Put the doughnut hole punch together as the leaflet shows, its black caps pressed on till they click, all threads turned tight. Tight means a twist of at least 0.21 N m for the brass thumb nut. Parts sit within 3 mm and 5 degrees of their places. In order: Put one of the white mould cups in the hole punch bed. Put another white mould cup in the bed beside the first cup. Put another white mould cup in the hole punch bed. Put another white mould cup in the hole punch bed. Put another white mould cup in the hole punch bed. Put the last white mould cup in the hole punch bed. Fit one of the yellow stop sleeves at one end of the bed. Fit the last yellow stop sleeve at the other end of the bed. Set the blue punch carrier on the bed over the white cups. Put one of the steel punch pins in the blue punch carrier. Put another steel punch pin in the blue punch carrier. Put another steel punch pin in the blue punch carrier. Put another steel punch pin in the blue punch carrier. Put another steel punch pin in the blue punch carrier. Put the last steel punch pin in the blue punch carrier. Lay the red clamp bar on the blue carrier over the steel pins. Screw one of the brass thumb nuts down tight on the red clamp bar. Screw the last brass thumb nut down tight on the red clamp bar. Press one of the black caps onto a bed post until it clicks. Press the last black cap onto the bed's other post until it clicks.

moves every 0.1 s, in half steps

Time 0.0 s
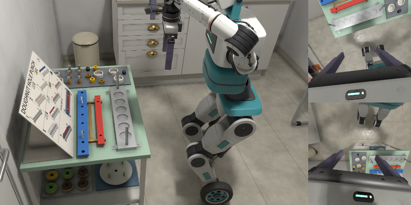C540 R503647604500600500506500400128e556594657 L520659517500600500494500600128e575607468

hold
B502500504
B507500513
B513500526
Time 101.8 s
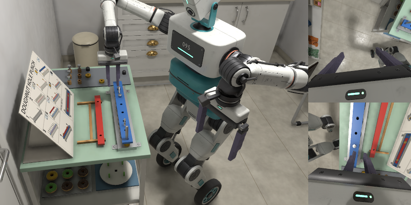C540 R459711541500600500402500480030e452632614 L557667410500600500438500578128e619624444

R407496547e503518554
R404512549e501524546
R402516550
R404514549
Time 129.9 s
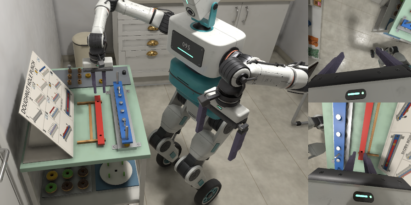C540 R444718536500600500402500480030e450636607 L557667410500600500438500578128e619624444

R433502584e503514578
R433500584e508514574
R432500587e511514566
R431502585
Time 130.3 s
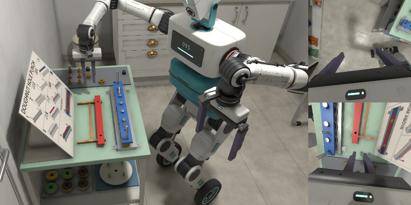C540 R429718555500600500402500480030e452639624 L557667410500600500438500578128e619624444

R431502585
R431502585
R433500584
R433500584
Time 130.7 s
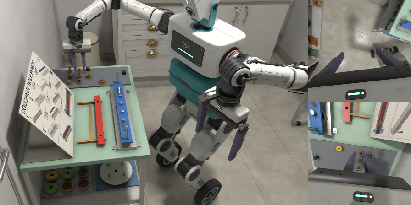C540 R414718574500600500402500480030e454644635 L557667410500600500438500578128e619624444

R431502585e510510526
R435502583e509504520
R439500577
R446504565
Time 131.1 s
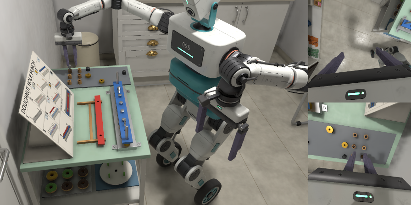C540 R400718591500600500402500480030e456646640 L557667410500600500438500578128e619624444

R457510551
R472516535
R488520517
R495516504
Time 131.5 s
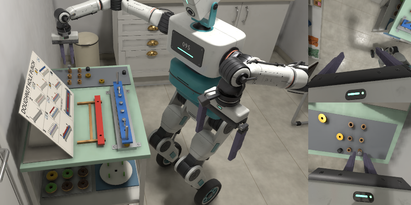C540 R395722598500600500402500480030e456648640 L557667410500600500438500578128e619624444

hold
hold
hold
R500516500
R500530500
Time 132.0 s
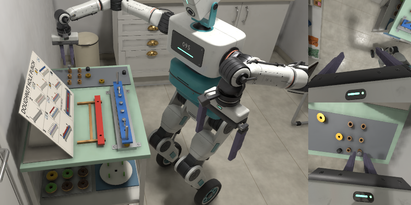C540 R394724598500600500402500480030e456648640 L557667410500600500438500578128e619624444

R500526500
R502512499
R501504497
hold
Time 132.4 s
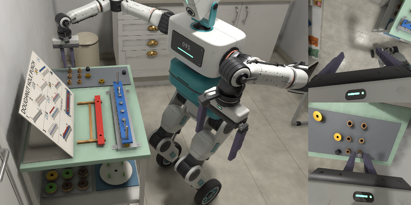C540 R395728598500600500402500480030e456649640 L557667410500600500438500578128e619624444

hold
R500500500500500500483
hold
hold
hold
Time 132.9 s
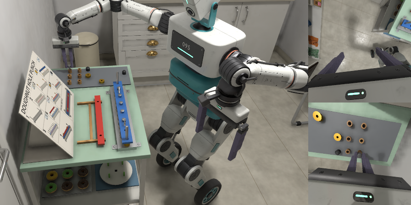C540 R395728597500600500402500480017e456649640 L557667410500600500438500578128e619624444

hold
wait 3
R500474500
R503448497
R520448476
